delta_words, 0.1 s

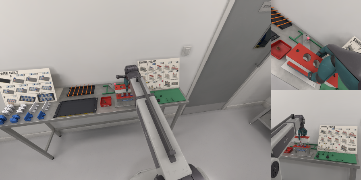R -72 605 680, -7 99 -15, -17 14 98, 51, tips 15 14 122, 24 79 123, 6 79 123, -8 29 64, -16 31 56. Base. Head -12 43. Camera 786, 0 68 73, 100 0 0

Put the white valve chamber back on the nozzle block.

R down 3 tipaway 0 close 14t502533490i498482498m499480495r500500498l501500501 B500500500
